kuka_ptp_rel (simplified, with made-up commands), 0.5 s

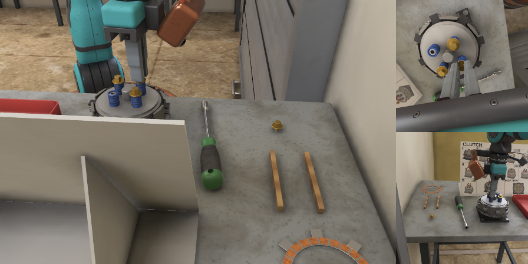R joints -23 -6 111 0 75 -54, 543 203 117, 1 0 -100, -98 22 0, 9. Camera 1064 284 391, -79 2 -61, 3 100 0

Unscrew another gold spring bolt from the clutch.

PTP_REL {A1 0.11, A2 0.04, A3 -0.06, A4 0.28, A5 0.14, A6 -59.13}
GRIP(0.0)
